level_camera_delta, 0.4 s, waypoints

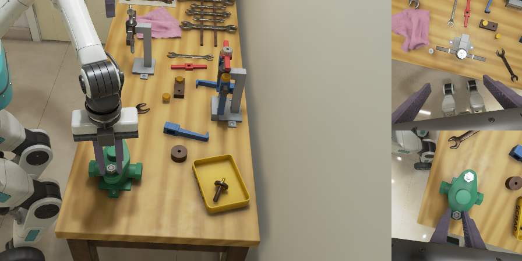R -140 759 583, 0 100 0, 99 0 15, 27. L -216 626 1076, 0 100 0, 37 0 -93, 128. Base. Camera 863, 5 73 68, 100 -7 0

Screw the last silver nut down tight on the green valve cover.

R500500500500401499500
